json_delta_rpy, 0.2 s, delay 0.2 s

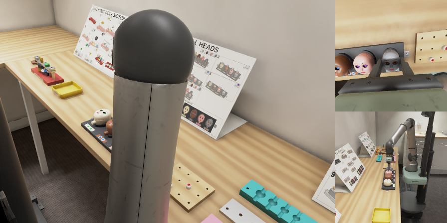R 302 287 54, 0 0 -100, -3 -100 0, 49. Base. Camera -97 -204 558, 60 61 -52, 73 -68 5

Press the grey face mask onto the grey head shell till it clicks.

{"arm": {"grip": 0.36}}
